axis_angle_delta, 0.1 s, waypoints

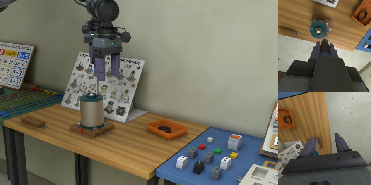R 384 -277 288, 1 0 -100, -93 -37 -1, 62. L 447 -73 297, 0 1 -100, 43 -90 -1, 30. Base. Camera -109 -1184 514, 54 80 -27, 83 -56 1

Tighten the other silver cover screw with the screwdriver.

right position: 0.0 0.0 0.0; rotation: 0.32 0.69 0.65 0.5
left position: 0.0 0.0 0.6; rotation: 0.00 0.00 1.00 30.4; gripper: 0.1
base: 0.0 0.0 0.0
